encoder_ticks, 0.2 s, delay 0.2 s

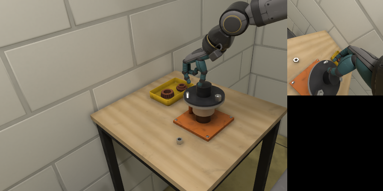R joints -32 -9 -21 119 -10 33 11, 457 75 167, 0 0 -100, 99 11 0, 14, tips 12 20 104, 12 58 106, 6 36 62. Torso joints 447. Base. Camera 67 561 504, 69 -52 -51, -65 -75 -12
1684,1944,1813,3403,1933,2423,2170,14,12,20,104,12,58,106,6,36,62,447,0,0,2048

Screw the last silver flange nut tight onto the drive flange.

1676,2070,1995,3477,1573,2321,2748,14,12,20,104,12,58,106,6,36,62,447,0,0,2048
